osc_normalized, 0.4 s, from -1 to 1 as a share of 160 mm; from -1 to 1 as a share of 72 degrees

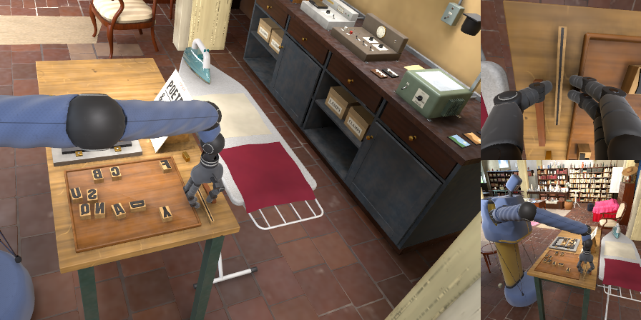R 922 -302 890, 0 0 -100, -100 -2 0, 29, tips 0 -27 177, 15 24 178, -15 24 178. Base. Camera 506 -1172 1917, 40 65 -64, 91 -38 18

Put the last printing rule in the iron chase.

[0.000, 0.000, 0.000, 0.000, 0.000, 0.000, 0.82, 0.000, 0.058, 0.003, 0.000, -0.057, 0.000, 0.000, -0.055, 0.002, 0.000, 0.000, 0.000]
